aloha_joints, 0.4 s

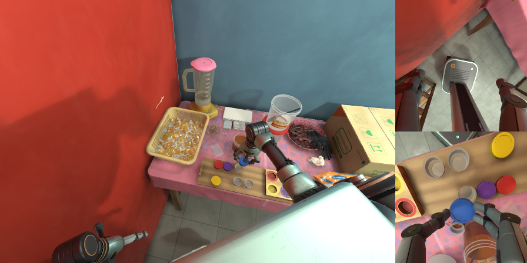R joints 4 25 82 25 -87 -47, 433 -404 87, 0 0 -100, 72 69 0, 40, tips 0 -28 145, 12 30 146, -12 29 146. L joints -29 -5 124 7 -92 98, 273 179 130, 6 -19 -98, 17 -97 19, 126, tips 0 75 145, 12 -74 147, -12 -74 147. Torso joints 858. Base. Camera 122 -29 863, 57 -23 -79, -37 -93 0
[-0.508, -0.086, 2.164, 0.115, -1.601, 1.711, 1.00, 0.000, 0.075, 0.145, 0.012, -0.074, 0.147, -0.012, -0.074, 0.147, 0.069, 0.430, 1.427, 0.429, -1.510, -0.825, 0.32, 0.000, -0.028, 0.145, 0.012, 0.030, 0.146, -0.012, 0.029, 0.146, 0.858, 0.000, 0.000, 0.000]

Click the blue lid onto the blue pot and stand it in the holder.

[-0.508, -0.086, 2.164, 0.114, -1.601, 1.711, 1.00, 0.000, 0.075, 0.145, 0.012, -0.074, 0.147, -0.012, -0.074, 0.147, 0.181, 0.502, 1.222, 0.497, -1.447, -1.565, 0.20, 0.000, 0.001, 0.133, 0.012, 0.006, 0.139, -0.012, 0.007, 0.139, 0.858, 0.000, 0.000, 0.000]
